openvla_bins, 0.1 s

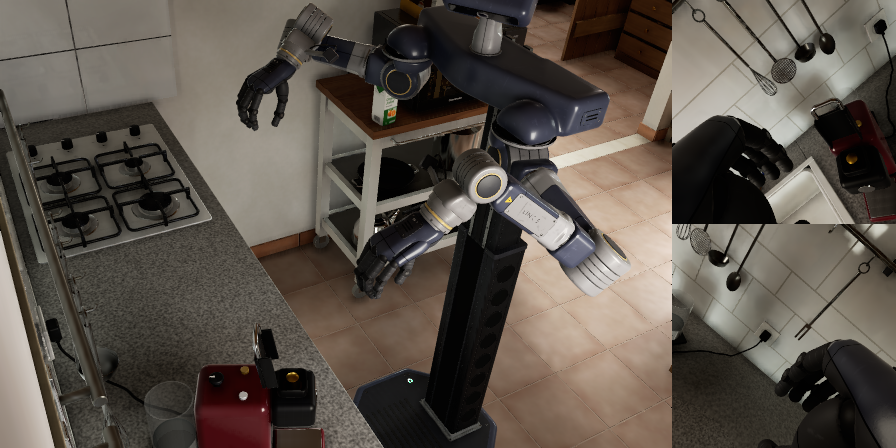R -155 -222 1509, -15 87 46, -75 20 -62, 42, tips 16 20 124, 21 75 125, 4 79 125, -12 76 122, -27 78 109. L 78 93 1152, -15 80 58, 92 -10 37, 45, tips 15 -16 124, 21 -76 126, 4 -77 125, -12 -77 122, -28 -78 109. Camera 2180, 5 -79 -61

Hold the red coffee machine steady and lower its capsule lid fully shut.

131 145 120 124 122 128 105 128 128 128 128 128 128 128 128 128 128 128 128 128 128 128 119 130 129 127 130 131 105 128 131 129 128 125 129 128 127 129 128 128 128 128 128 128
